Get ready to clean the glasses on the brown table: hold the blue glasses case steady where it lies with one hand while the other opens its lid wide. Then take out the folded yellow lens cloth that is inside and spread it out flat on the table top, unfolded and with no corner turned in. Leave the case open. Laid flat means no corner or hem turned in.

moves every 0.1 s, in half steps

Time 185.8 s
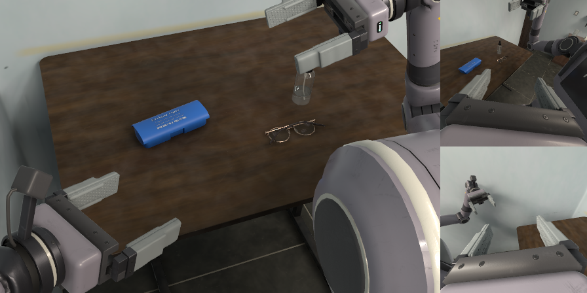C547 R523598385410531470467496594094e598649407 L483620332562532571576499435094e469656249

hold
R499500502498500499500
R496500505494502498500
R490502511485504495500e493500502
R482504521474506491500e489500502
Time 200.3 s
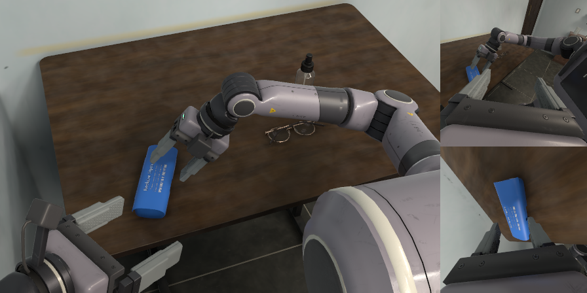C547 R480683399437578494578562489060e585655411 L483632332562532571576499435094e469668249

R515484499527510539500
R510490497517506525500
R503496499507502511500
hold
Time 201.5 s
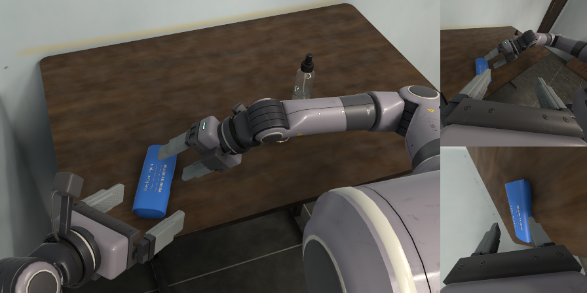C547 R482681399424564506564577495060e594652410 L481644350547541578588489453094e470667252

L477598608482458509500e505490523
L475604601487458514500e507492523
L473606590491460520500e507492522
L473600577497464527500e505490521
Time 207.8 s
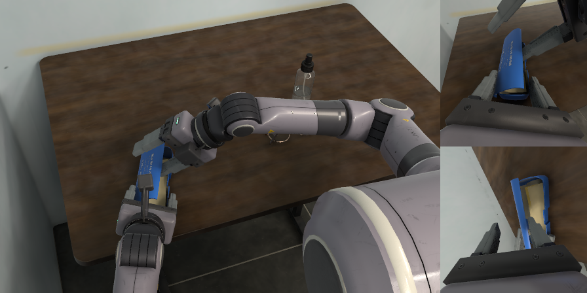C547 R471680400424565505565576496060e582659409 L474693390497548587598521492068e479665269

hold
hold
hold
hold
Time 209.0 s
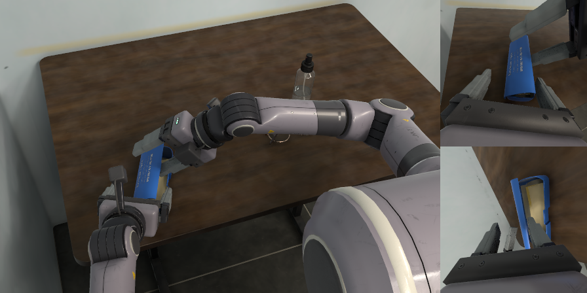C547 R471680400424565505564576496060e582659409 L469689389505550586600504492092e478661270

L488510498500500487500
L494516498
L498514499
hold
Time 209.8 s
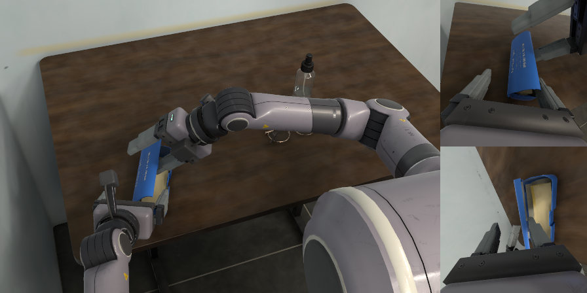C547 R467679400424565501565576500060e580659409 L468690389508549587600498492092e479662271

R468490500500496500500
R466492501
R466496501
R468500500
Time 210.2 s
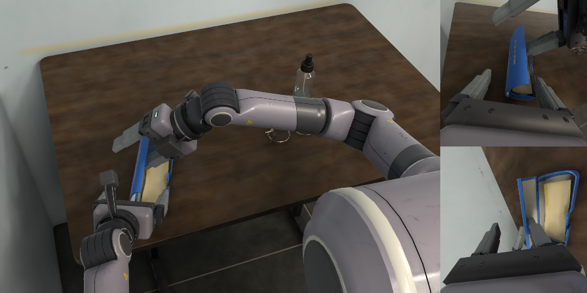C547 R461677400424565500565576500060e573660408 L468690389508549587600498492092e479662271

R471504498
R475506500
R478506501
R482508502
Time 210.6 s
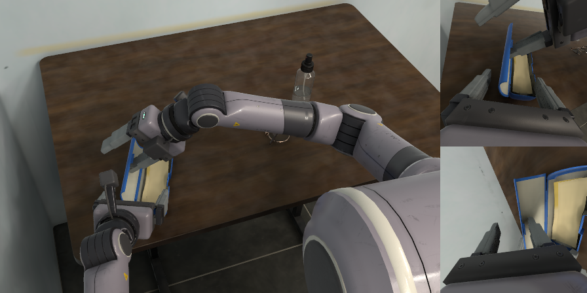C547 R455678400424565500565576500060e567661407 L468690389508549587600498492092e479662271

R485508501
R489504500
hold
R500500500
hold
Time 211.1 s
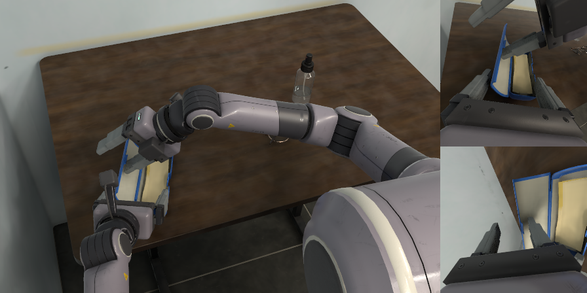C547 R454679400424565500565576500060e565662406 L468690389508549587600498492092e479662271

hold
hold
R517486500
R534472499500500500497
R535474502499500496500
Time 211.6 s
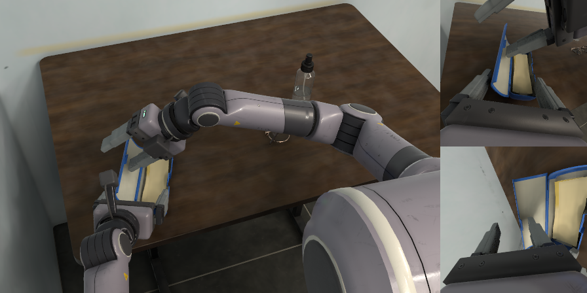C547 R457676400424564500564576500060e568660407 L468690389508549587600498492092e479662271

R525488500500500489496
R521500501500500481500
R523506502499500472496
R523510502499500466500
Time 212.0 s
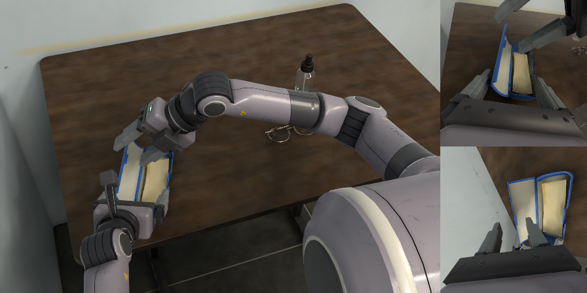C547 R463675400432574500574568500051e568657408 L468690389508549587600498492092e479662271

R522514499501500462496
R520514498500500464500
R519512500499500466496
R518512502500500468500
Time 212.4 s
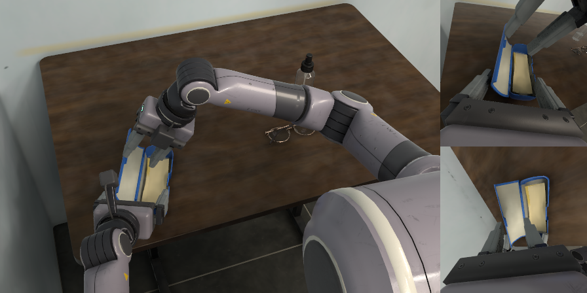C547 R467678400453588500588547500043e560654408 L468690389508549587600498492092e479662271

R519512500500500468496
R519510500500500468500
R519510500500500468496
R519510500500500468500
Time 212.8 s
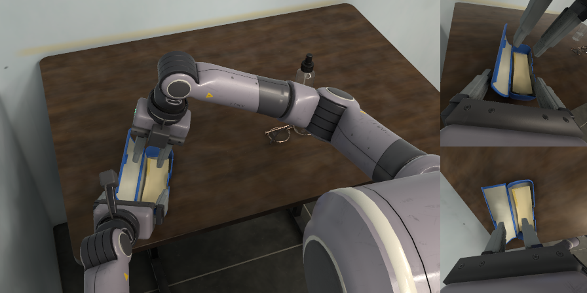C547 R471680400474597500597526500035e553650406 L468690389508549587600498492092e479662271

R519510500500500468496
R519508500500500468500e466478488
R517508500500500470496e469468491
R511504500500500481500
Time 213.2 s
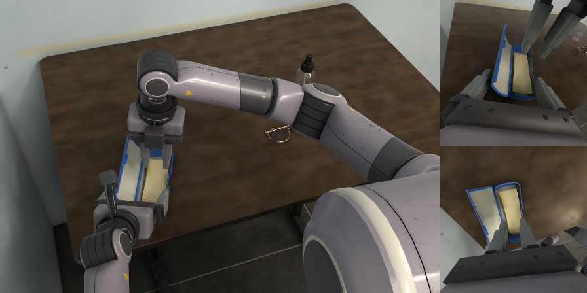C547 R475681400497600500600503500027e546646404 L468690389508549587600498492092e479662271

R504502499501500492496
hold
R499500502500500500496
hold
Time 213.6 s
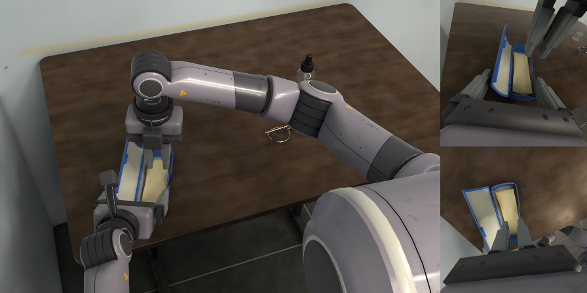C547 R476681400500600500600500500019e545645403 L468690389508549587600498492092e479662271

R497504501
R491526501500502500500
R485548501500506500500
R485556501
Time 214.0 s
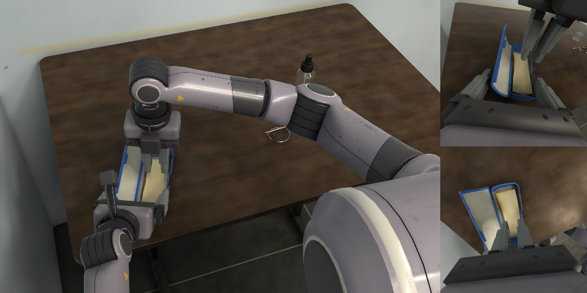C547 R474686400500600500600500498019e544647402 L468690389508549587600498492092e479662271

R489552500500504500497
R496546501
R497538501
R500528500
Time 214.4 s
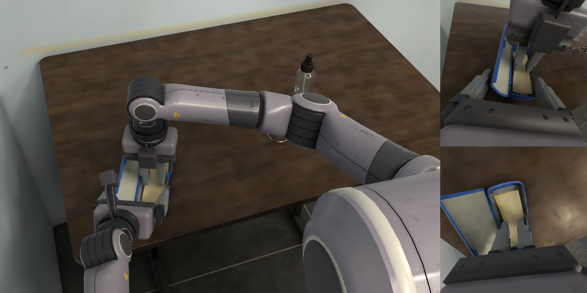C547 R473695400501600500600499497019e544650401 L468690389508549587600498492092e479662271

R500520500
R500512500
hold
L500508500
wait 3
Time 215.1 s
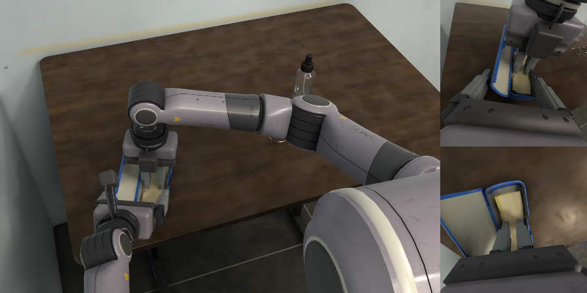C547 R473698400500600500600500497016e544651401 L468690389508549587600498492092e479662271

R500508500498500499495
hold
R500508500500500500500
hold
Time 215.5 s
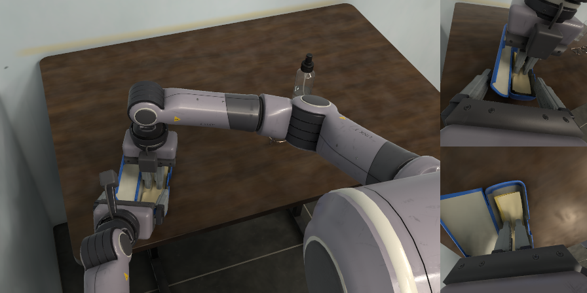C547 R473698400500600500600500497012e544651401 L468690389508549587600498492092e479662271

R502508501500500500497
hold
R500508500500500500497
hold
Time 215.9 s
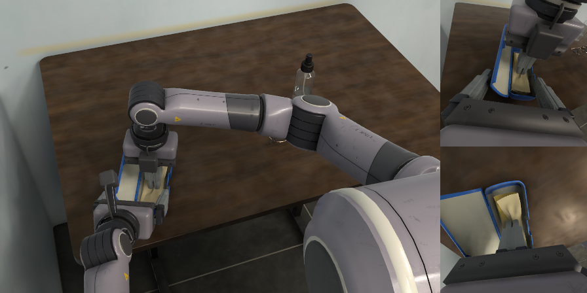C547 R473698400500600500600500497002e544651401 L468690389508549587600498492092e479662271

R500508500500500500497
hold
hold
R500508500498500499505
hold
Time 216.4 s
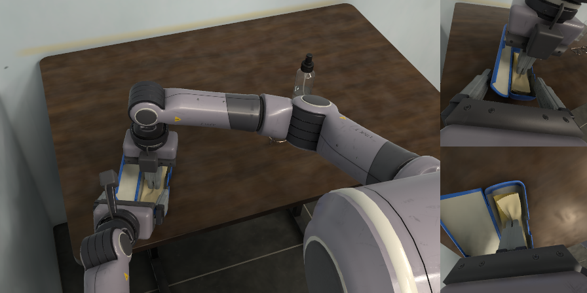C547 R473698400500600500600500497002e544651401 L468690389508549587600498492092e479662271

hold
hold
hold
hold
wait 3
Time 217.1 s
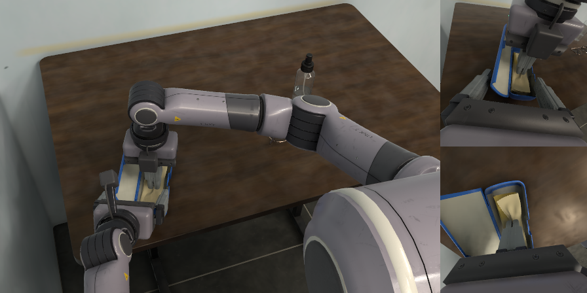C547 R473698400500600500600500497002e544651401 L468690389508549587600498492092e479662271

R500490500 L499484496
R500470500 L501460492
R502450501 L499436491
R502442501 L501426492
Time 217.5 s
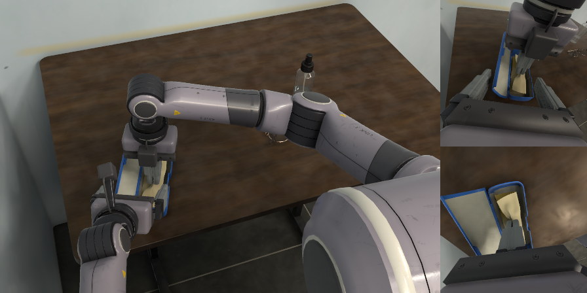C547 R473692400500600500600500497002e544649401 L468683388508550586600498492092e476660269

R504436501 L499412491
R504430499e494464504 L501402490
R507426498e499450508 L502396488
R506428500e503438510 L502398488
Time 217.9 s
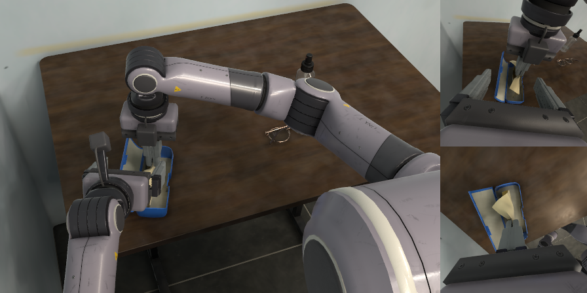C547 R474678400500600500600500497002e543641403 L468664386508550586600499492092e471650267

R506428500e504436508 L500398489
R504432499 L501398490
R504456499 L501396490
L501398490
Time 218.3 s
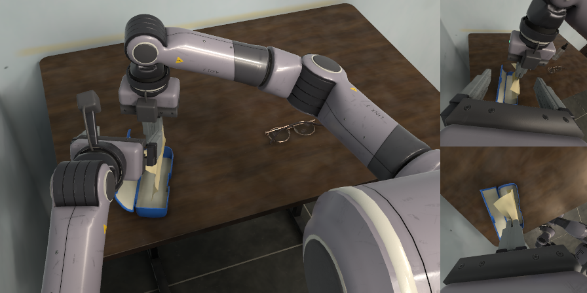C547 R475665400500600500600500496002e543631403 L468642383508550586600499492092e469639268

R500500500 L501398490
L501404490
Re504488501 L503438492e505468504
L501478498e502484501
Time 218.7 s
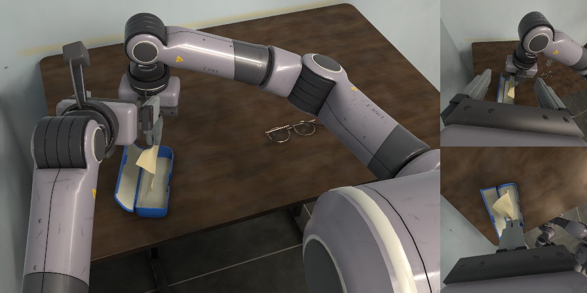C547 R475665400500600499600500497002e544631403 L468625381508550586600499492092e470628269

hold
hold
hold
hold
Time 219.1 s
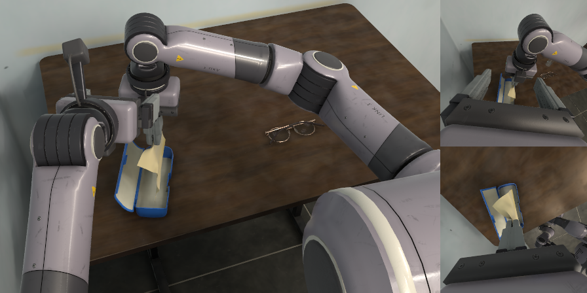C547 R475665400500600500600500497002e544630404 L468624381508550586600499492092e469627269

hold
hold
hold
hold
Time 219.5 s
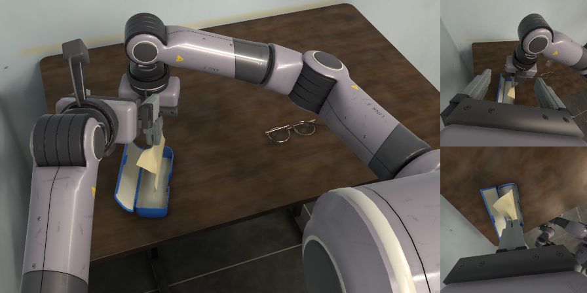C547 R475665400500600500600500497002e544630404 L468624381508550586600499492092e469627269

hold
hold
hold
hold
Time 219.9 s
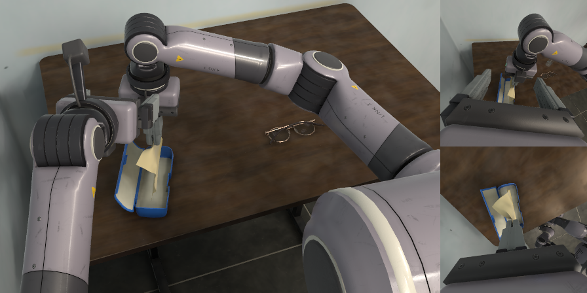C547 R475665400500600500600500497002e544630404 L468624381508550586600499492092e469627269

hold
hold
hold
hold
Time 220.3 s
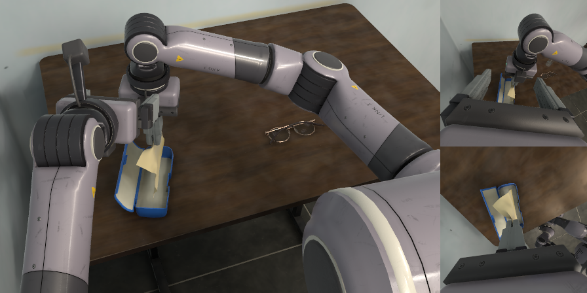C547 R475665400500600500600500497002e544630404 L468624381508550586600499492092e469627269

R535494508e540488520
R571486516e574476536
R591486523500498500500e590480540 L502498501500502500500
R591492525500494500500e588494533
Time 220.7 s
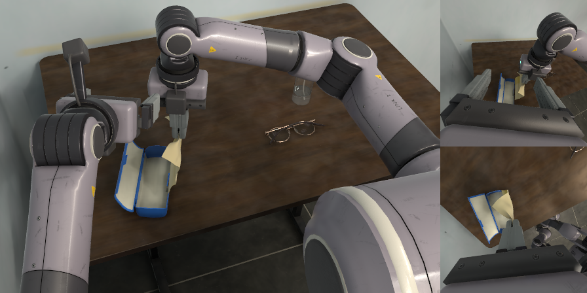C547 R488663403500600500600500498002e556627409 L468624381508550586600499491092e469627269

R596502529500490500500e592502528 L498502499
R599506532498486499500
R598510534499484497500
R596512534501484498500
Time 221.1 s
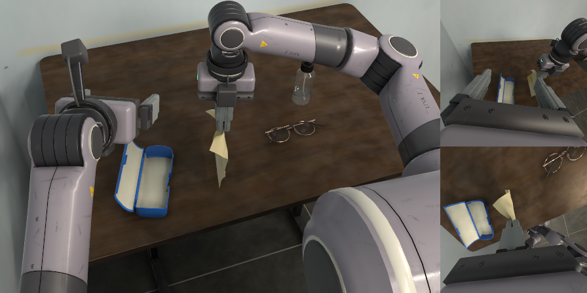C547 R509664410500600500600500508002e576628414 L468624381509550586600499491092e469627269

R594512533500484500500
R587514530499484502500
R558524522498488506500
R521536512499494510500
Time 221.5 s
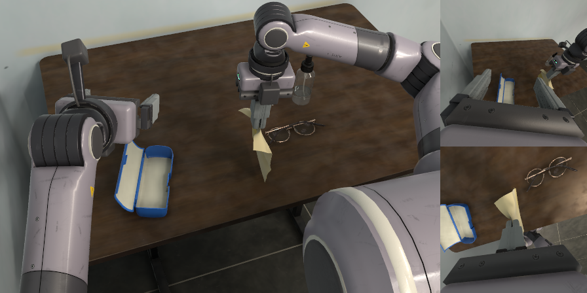C547 R523667415498600499599503517002e594630413 L468624381508550586600499491092e469627269

R489544502499496516500
R467548497497498520500
R454550492497500522500
R446550490497500522500
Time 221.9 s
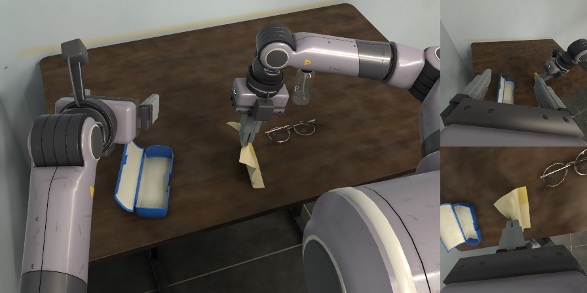C547 R518677415485599497597515518002e598632413 L468624381508550586600499491092e470627269

R446546490495500521500
R450542491495500520500
R453540490497500516500
R455538491498500512500
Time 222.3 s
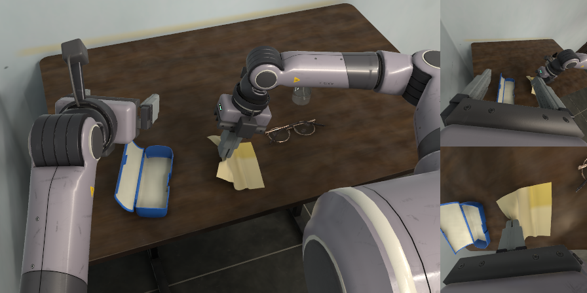C547 R506687412471595494594530518002e595634413 L468624381508550586600499491092e469627269

R456536491499500508500
R462532493
R468528493502502494500
R476524496503502484500
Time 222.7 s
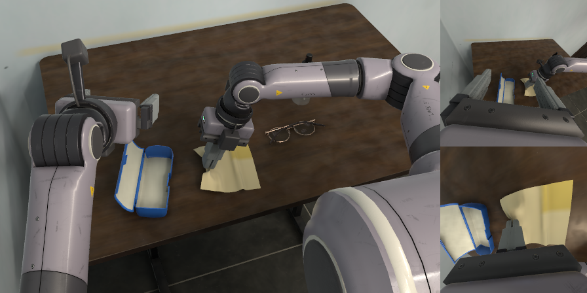C547 R499694411472596495594529517002e588637414 L468624381508550586600499491092e469627269

R485520499504500476500
R492518499507500468500
R496518499508500465500
R499516497507500467500
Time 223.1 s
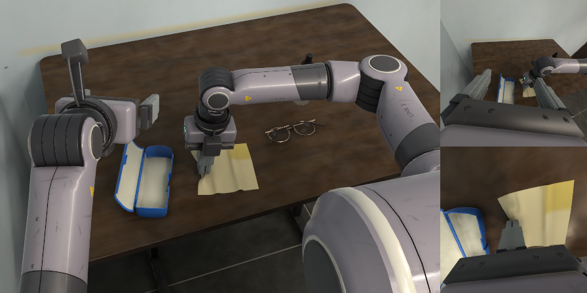C547 R497698410494600499598506518002e574638414 L468624381508550586600499491092e470627269

R500510500503500478500
hold
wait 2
R502504501500500500518
hold
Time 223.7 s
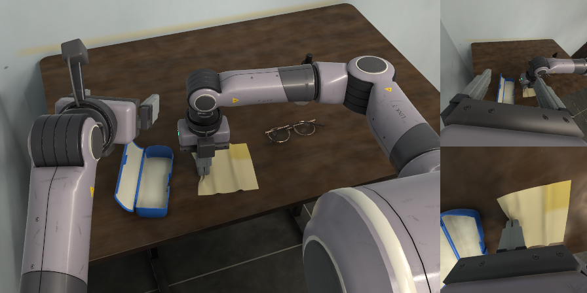C547 R497698410501600500598499518002e569638413 L468624381508550586600499491092e469627269

hold
hold
hold
hold
R504496501
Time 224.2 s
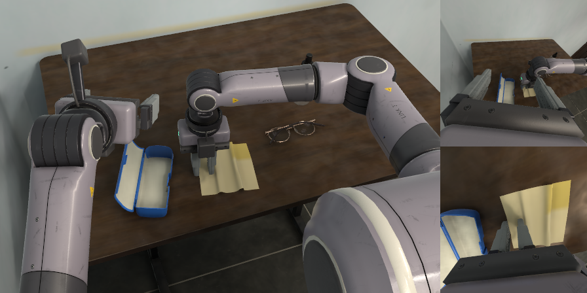C547 R497698410501600500598499518020e569638413 L468624381508550586600499491092e469627269

R506482502
R512470502499500502516
R522468503
R532470505500500500538
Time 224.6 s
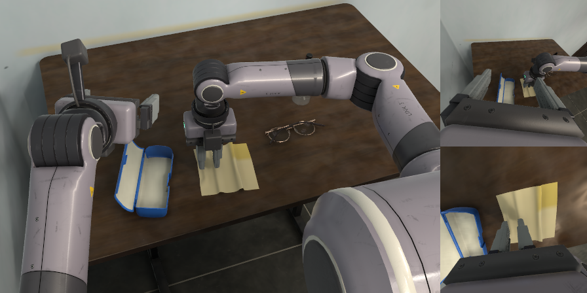C547 R501693411500600500598500518020e572637413 L468624381508550586600499491092e470627269

R538472507
R532478507
R518490504
hold
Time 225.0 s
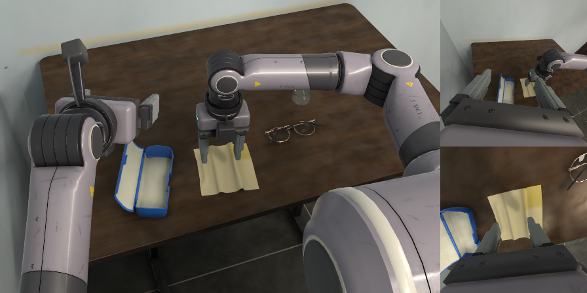C547 R506689412500600500598500518058e578635414 L468624381508550586600499491092e469627269

hold
hold
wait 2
R508518503500500500504
R514536507
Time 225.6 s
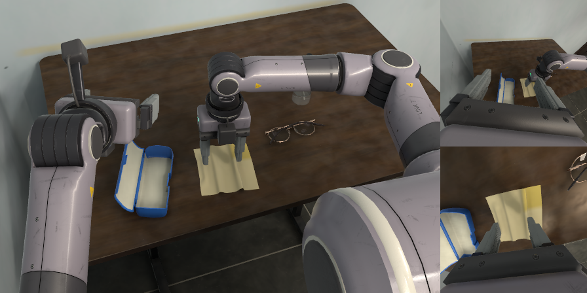C547 R507692412501600500598500518058e578636414 L468624381508550586600499491092e470627269

R514540507
R508532503
R504524501
R502518501
